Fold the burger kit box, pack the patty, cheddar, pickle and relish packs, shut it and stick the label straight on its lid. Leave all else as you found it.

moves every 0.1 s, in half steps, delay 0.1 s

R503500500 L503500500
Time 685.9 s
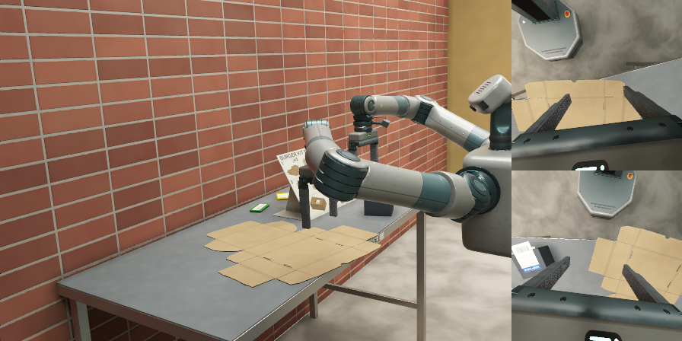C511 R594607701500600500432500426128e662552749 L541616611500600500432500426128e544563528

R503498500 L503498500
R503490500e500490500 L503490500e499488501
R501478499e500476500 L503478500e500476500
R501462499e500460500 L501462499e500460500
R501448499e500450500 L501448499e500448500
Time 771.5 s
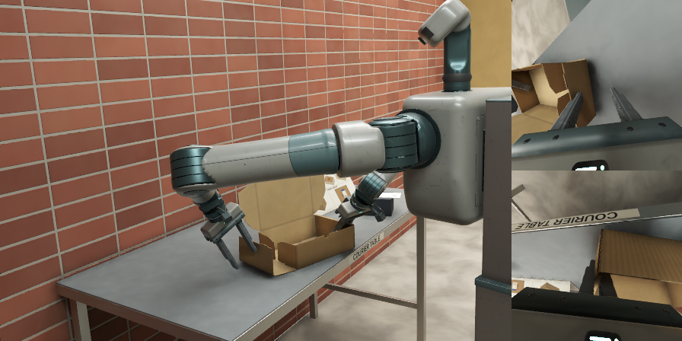C511 R562651678462577552420501440009e645573698 L485645621540587529430550448067e463555522

L586472562523500471500e505534514
L586472562518500478500e504524529
L583476559512500486500
L579484558508500490500
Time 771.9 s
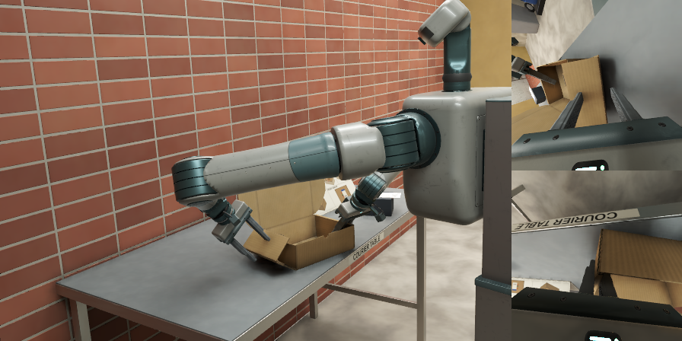C511 R562651678462577552420501440009e645573698 L498641630554574540440567456067e464561524

L577492555
L573498550499500501500
L556504538491500514500
L538508525480500526500
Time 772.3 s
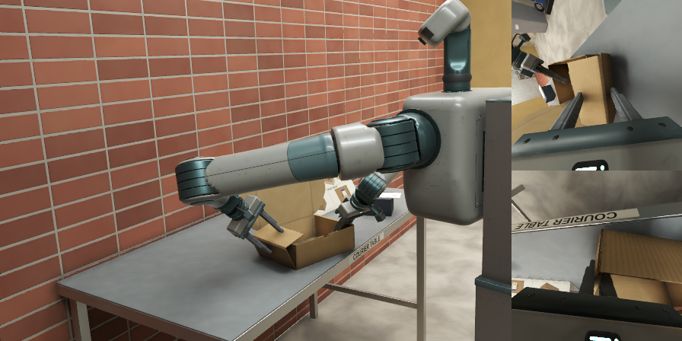C511 R561651678462577552420501440009e645573698 L509639639556571542443570458068e465562531

L523510514473500535500e511412595
L512510508470500541500
L507508505469500544500
L504508502471500545500
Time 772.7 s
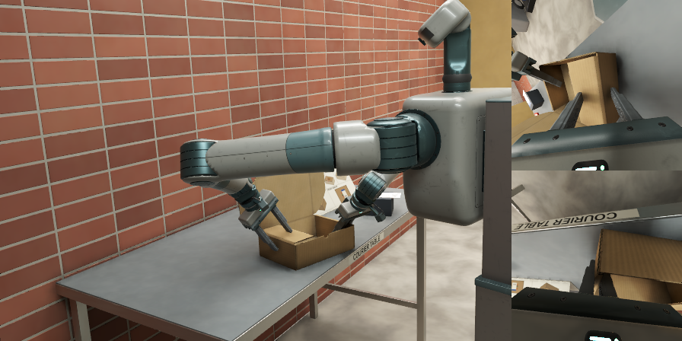C511 R562651678462577552420501440009e645573698 L514640643545583533433556450068e466552544

L503512500476498548500
L499516499482496551500
L497522497489494553500
L496524496493494555500e540466580
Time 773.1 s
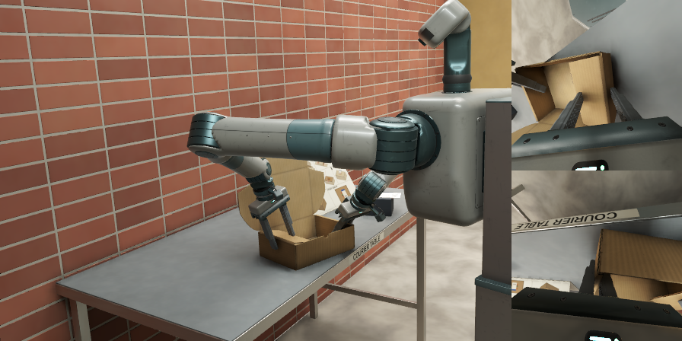C511 R561651678462577552420501440009e645573698 L515642643519596520423528443068e473536562

L492524494502494552500e531488561
L490522492510494550500e518518541
L488520492523496546500e503538516
L486518491530498543500e496550501
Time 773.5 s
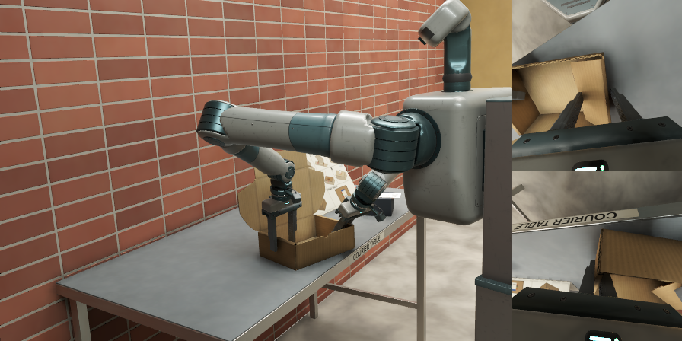C511 R561651678462577551420500440009e645573698 L514645642495598520420508441068e476534569

L485518489536498540500e491564490
L484520488539498537500e491570490
L484524488542498535500
L484522488542500532500e491596475
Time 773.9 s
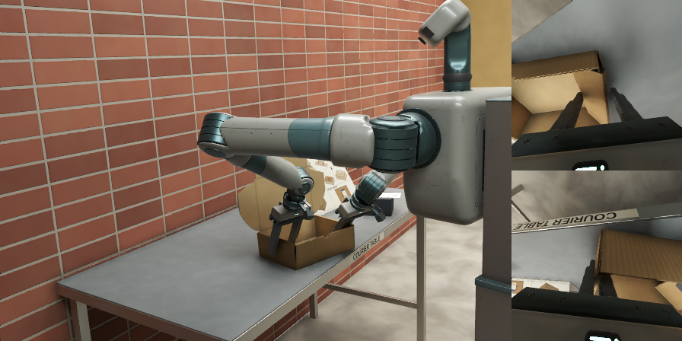C511 R561651677462577551420500440009e645573698 L511648640472588538420500440068e475546568

L491518490531500523500e493582477
L495512491
hold
hold
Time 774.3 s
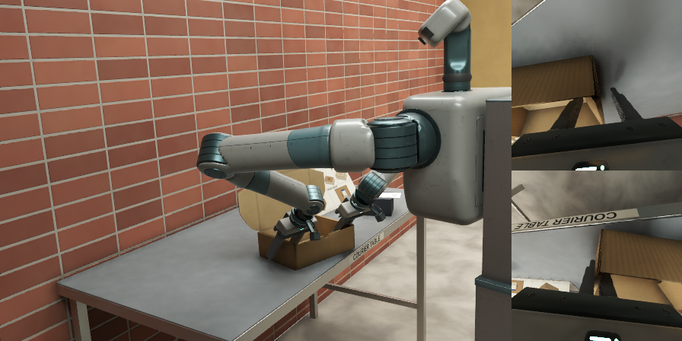C511 R561651677462577551420501440009e645573698 L510650639463578551420501441068e474555565

hold
hold
R501500499500500500540 L499502499499500501460
R501500499500500500540 L499502499499500501460
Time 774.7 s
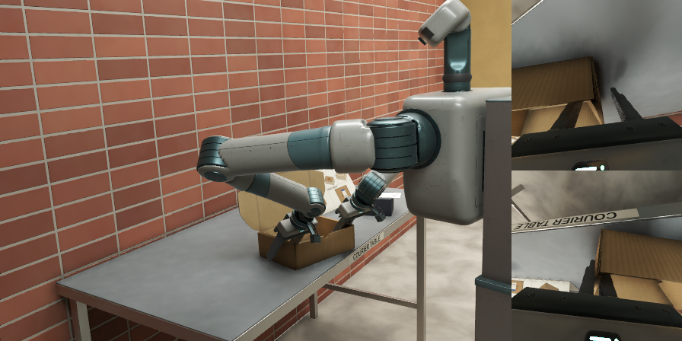C511 R561651677462577551420500440009e645573698 L509651639462577552420500441068e474556565

R501500499500500500533 L500502497500500500460
L501500499500500500472
L501500499
hold
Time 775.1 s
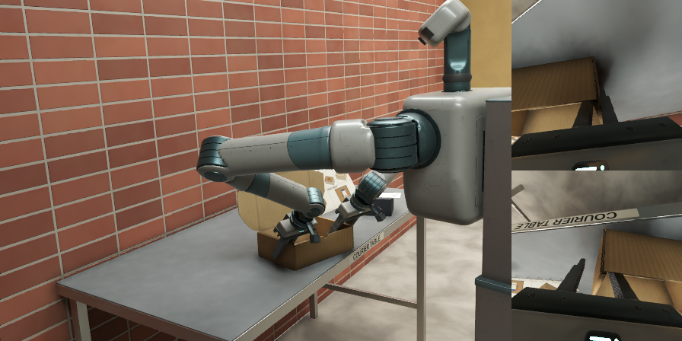C511 R561651678462577551420500440056e645573698 L509651639462577552420500440012e474556565

hold
L501500499500500500497
R503496497499500499500
R508464490490500492500
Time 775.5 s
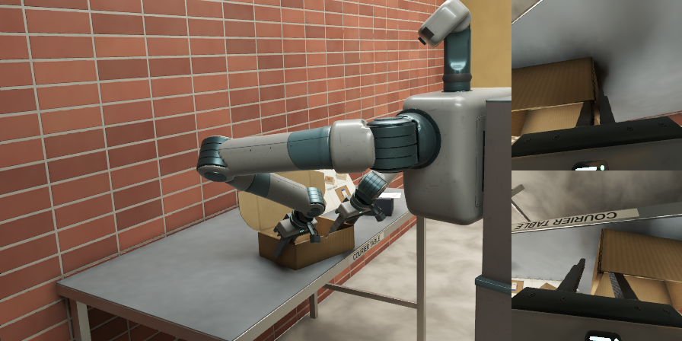C511 R562651678462577551420500440056e645573698 L509651639462577552420500440010e474556565

R514428482479500486500e505428514
R518398475471500480500e506396519
R519384470467500476500e506384519
R502390460464500476500
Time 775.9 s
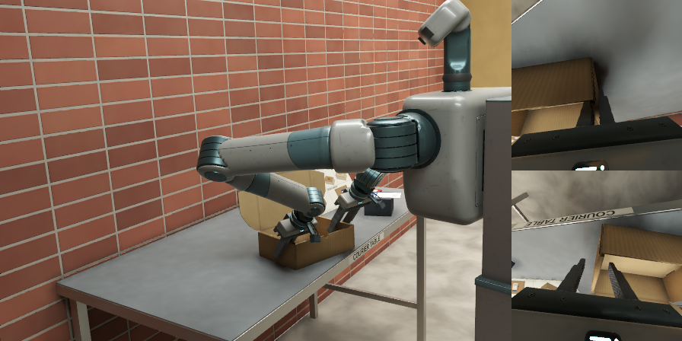C511 R563643676466583545420500440056e646565700 L509651639462577551420500440009e474556565

R478402452464498481500
R439430442464498490500
R404456436466496498500
R380478433469496504500e415500480
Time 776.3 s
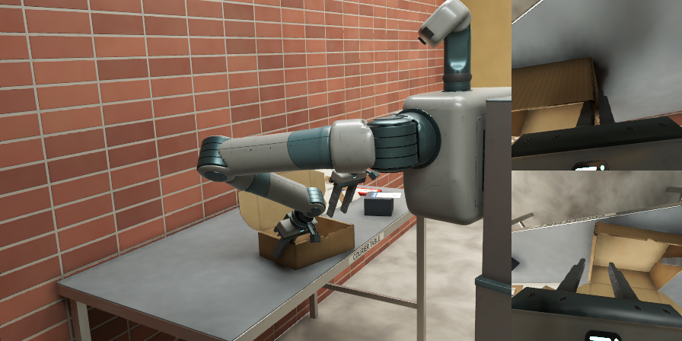C511 R561627670475592529420498440056e644551701 L509651639462577551420500440009e474556565

R367492434471496507500e408508476
R363502438471496510500
R360510446471496510500
R359520457470496511500
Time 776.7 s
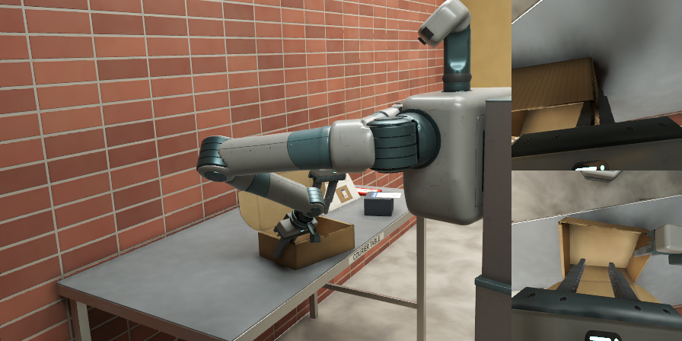C511 R542625660473595513421487440056e630551698 L509651639462577551420500440009e474556565

R360530467470496511500
R368540476473498511500
R383548484475498512500e441556464
R418556490e458550471
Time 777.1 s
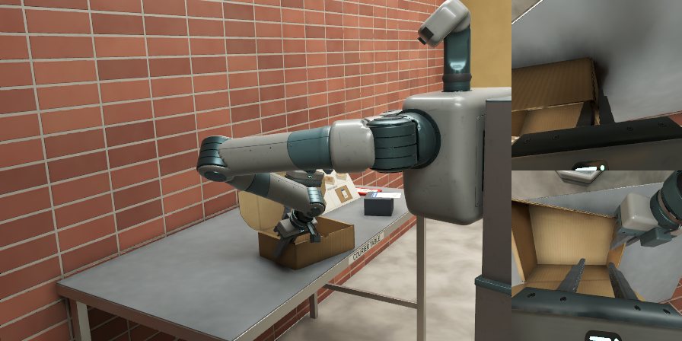C511 R518629654469595496424472442056e615561691 L509651639462577551420500440009e474556565

R453560496490498507500e477544480
R480556499
R494548500
R500542500
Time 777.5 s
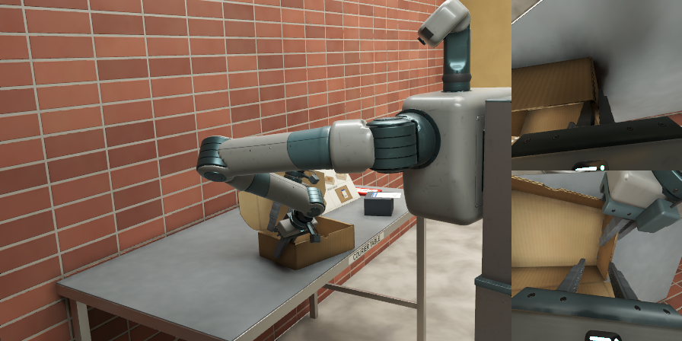C511 R510637653466594490425467443056e612566688 L509651639462577551420500440009e474556565

R503540500
R503550500
R504558502
R504556502
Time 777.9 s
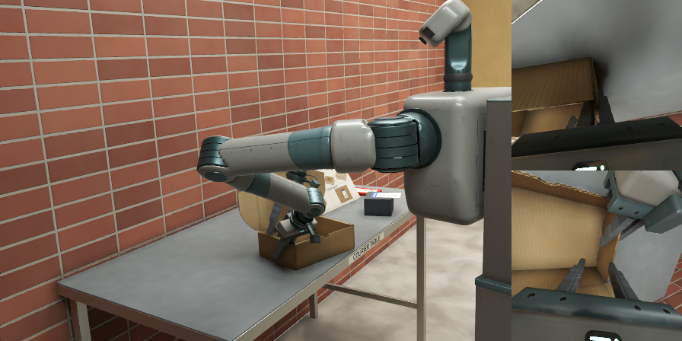C511 R509639653463592488426463443057e614568689 L509651639462577552420500440009e474556565

R504554502
L503500500
hold
hold
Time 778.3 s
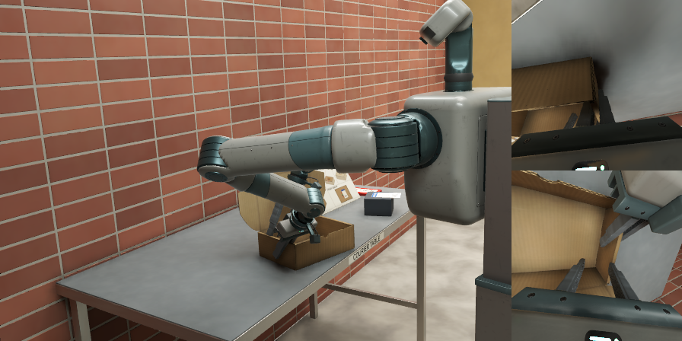C511 R509640653461591486428460444058e615571689 L509651639462577552420501440010e473556564

hold
L499504501500500500500
hold
hold
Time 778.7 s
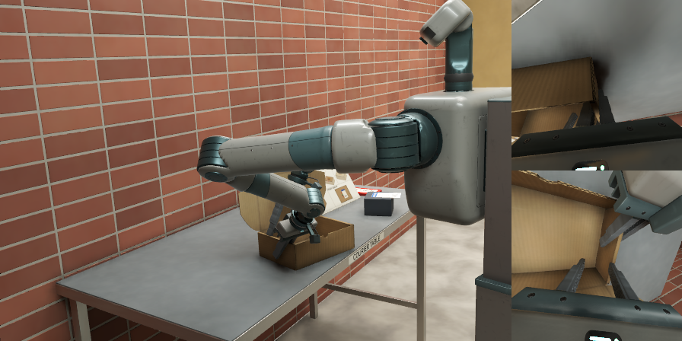C511 R509641653461591486428460444058e615571689 L509651639462577552420501441010e473556564

hold
L499504501500500500500
hold
hold
hold
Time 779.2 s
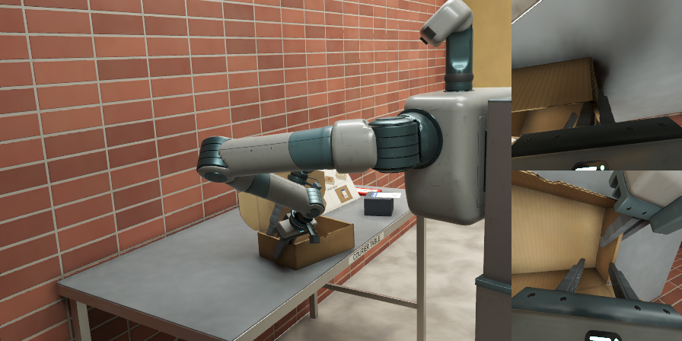C511 R509641653461591486428460444058e615571689 L509651639463577552420502441010e473557564

hold
R507518502 L499504501500500500540
R506488503 L499504501500500500540
R506460503 L497504500500500500533
R510434505509502489500 L502494496497500500500
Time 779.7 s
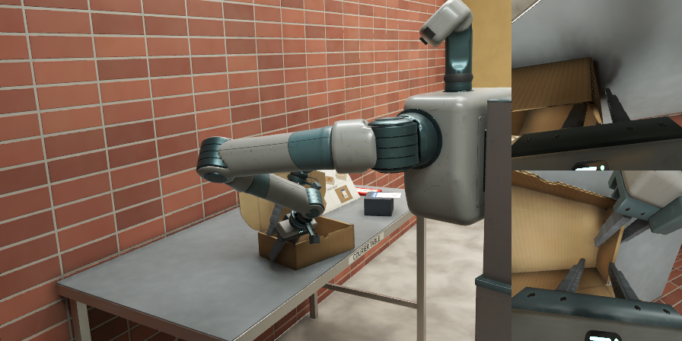C511 R509640653462591486427461444057e615570689 L509651639463577552420502441050e473557564

R536422516509502489500e506434516 L509462489489500497500
R571426533508500485500e533432527 L519426483479500489500
R605444551507500481500e560438537 L525398477473500482500
R624458563507500478500e573444539 L526388472466500477500
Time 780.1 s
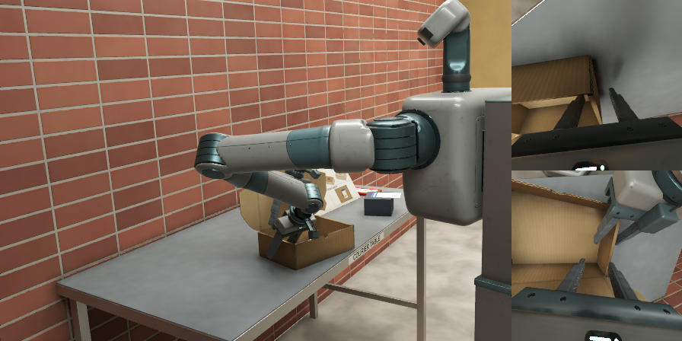C511 R513630655467594491425468443056e615562691 L509647638464579549420501441060e473552564

R634468570507500478500 L520390460464502476500
R635474575508500479500 L513400445464506476500
R632482583509500483500 L496428418467512479500e483406418
R629490589509500489500 L480458394471520483500e476436395
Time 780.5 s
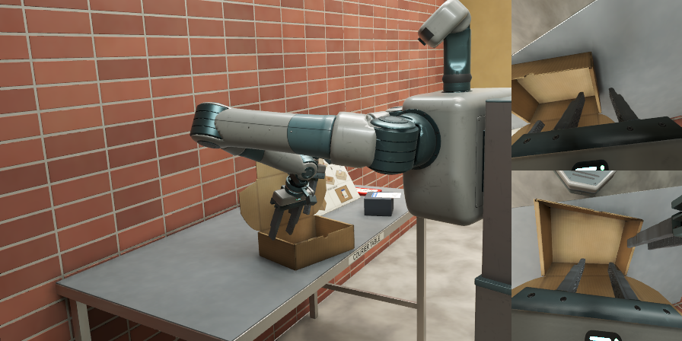C511 R535624667478598495421480442056e631553698 L512629632476591533419499442060e472528557

R626498594510502493500 L467484374472524484500e471462378
R621502598510504496500 L460496366474528486500e471476367
R620504599510504496500 L457500363475528487500e473502360
R618506601510504499500 L459500362475528487500e478518356
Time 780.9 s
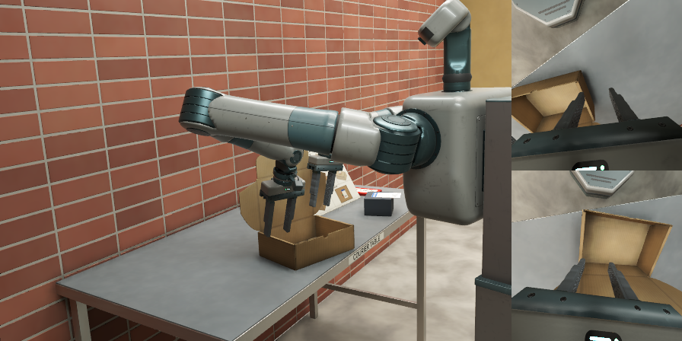C511 R551623680481598500420485442056e645551701 L508625616485596523413498451060e468524543

R618506601510504499500 L457502361474528489500e482520355
R618506601510504499500 L457500361474528489500e489532356
R618506601510504499500 L457500361474528489500e497538362
R618506601511504501500 L460500366474528489500
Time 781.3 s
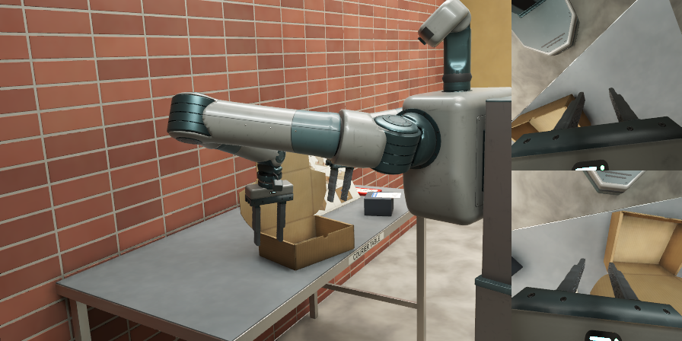C511 R569623695482598505419488443056e665550703 L501625595494599512406499465060e465526520

R618506601511504501500 L471502399
R618506601511504501500 L482502441488512495500
R617506602510504499500e606494477 L493502474
R613506598510504499500e596494475
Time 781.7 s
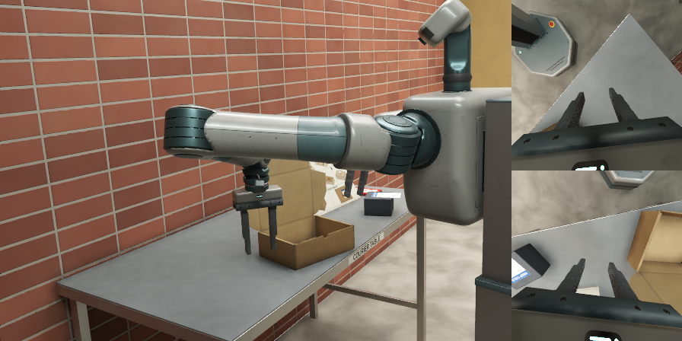C511 R587624711482598511418491443056e684551701 L496625579500600502403501477060e465531503

R583506571507504499500e569494481
R549502539
R522502515504502499500
hold
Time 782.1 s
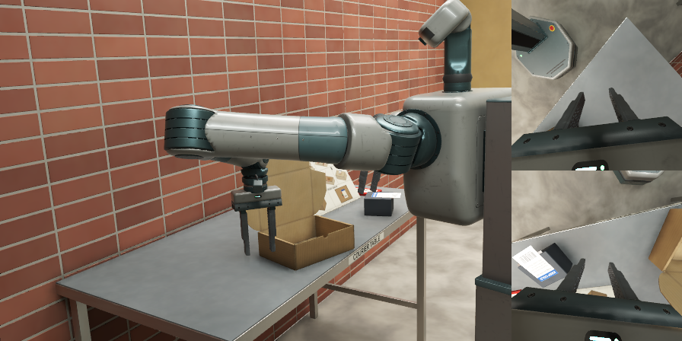C511 R601625723482597515417493445056e696550698 L496625578500600500403500478060e465531503

hold
hold
hold
B500495502
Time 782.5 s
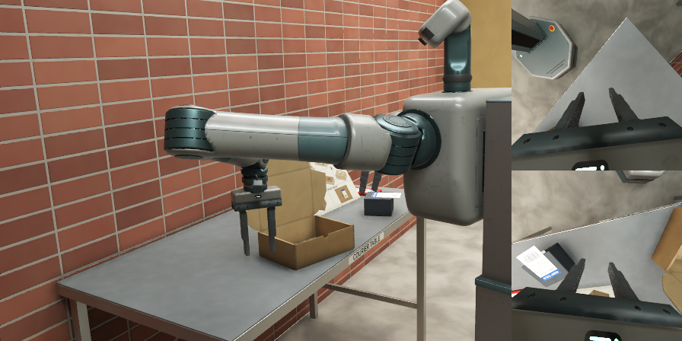C511 R601625724482597516417494445056e696550697 L495625578500600500403500477060e465531503

B500487507
B500477513
B500468517
B500459521
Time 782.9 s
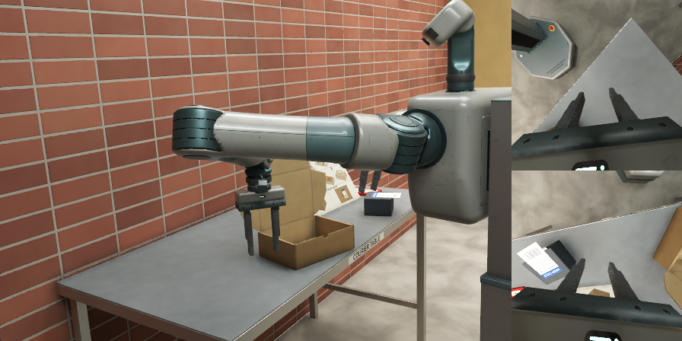C511 R602624727482597516418494443056e697550702 L499625578500600500403500475060e470531503

B500452526
B500445530
B501440533
B501435535
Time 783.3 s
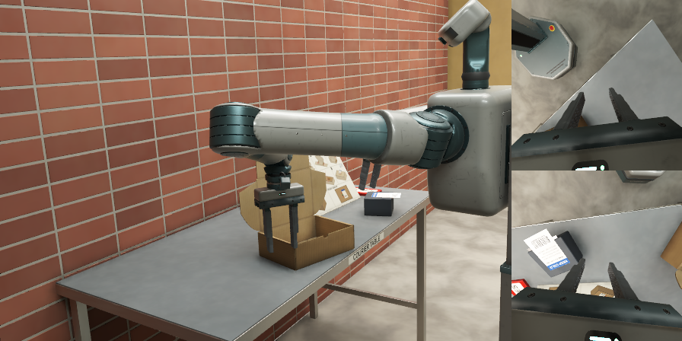C511 R603624738481597514423494437056e700550719 L513625582500600500405500467060e488531504

B501431537
B501429538
B501428539
B501429538
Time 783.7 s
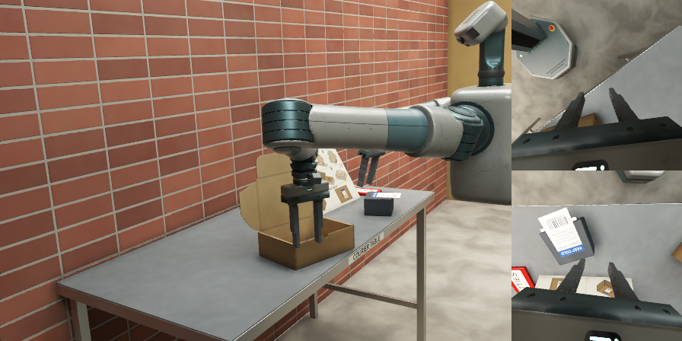C511 R604625754479597512430494429056e702550745 L532625589500600500410500457060e515531508

B501430538
B501434536
B501438534
B501444530
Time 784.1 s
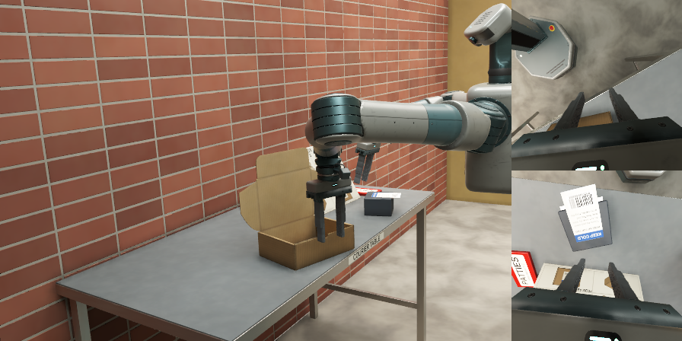C511 R603625770478597510438494421056e701550771 L549625597500600500415500448060e541531516

B500450527
B500457523
B500465519
B500475514
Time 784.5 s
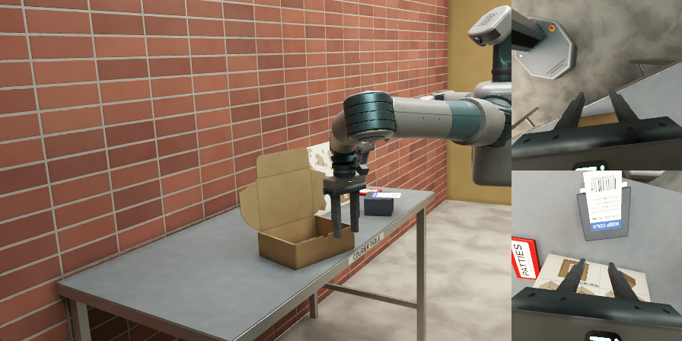C511 R601625782477597508445494417056e699550794 L561625605500600500419500441060e563531524

B500484509
hold
hold
hold
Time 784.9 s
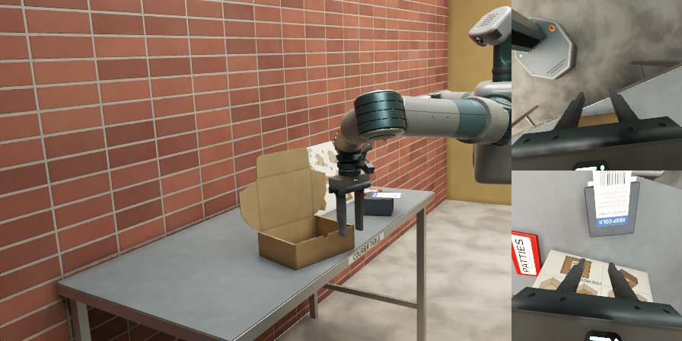C511 R600625784477597507446494416056e698550798 L563625607500600500420500440060e566531526

R519510536501500501540 B500499500
R540520577503502503540
R557530613506504503540
R560532626507504505533
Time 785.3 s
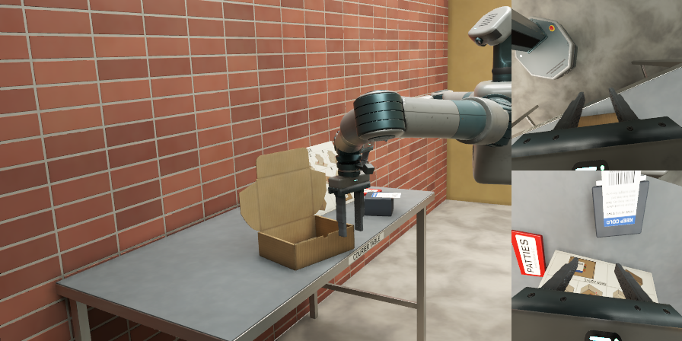C511 R603626790477597508446494416097e701550798 L563625607500600500420500440060e566531526

R561530631510506505500
R561528633512506505500e564500499
R560530635512506505500
R557530637511506506500
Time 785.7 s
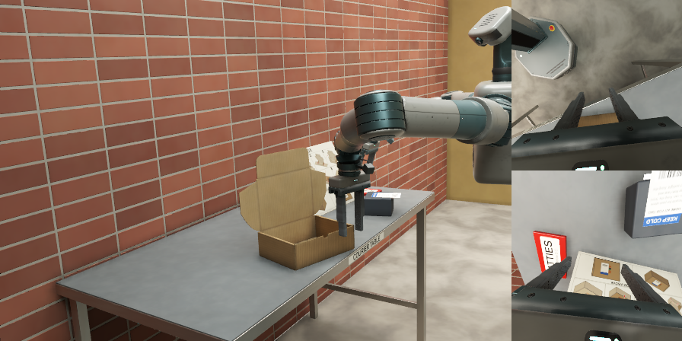C511 R612631810475596513444497417122e712552798 L563625607500600500420500440060e566531526

R548534637510504505500
R543538639508504503500
R534542639507504502500
R529542633506504503500
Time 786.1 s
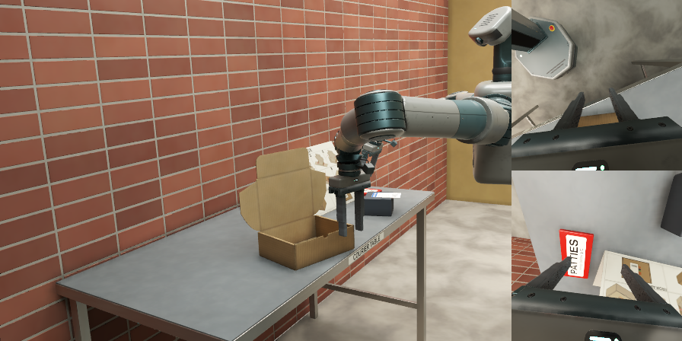C511 R619636831473595518442499418122e717553798 L563625607500600500420500440060e566531526

R521530597
hold
hold
R503502506503500500500
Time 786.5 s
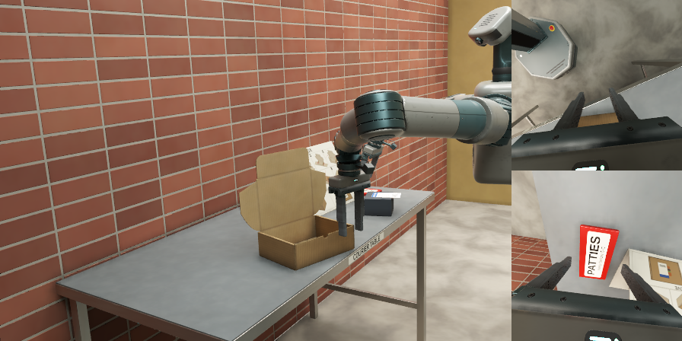C511 R623641846472594519441499419122e716555798 L563625607500600500420500440060e566531526

hold
hold
hold
hold
R500500497
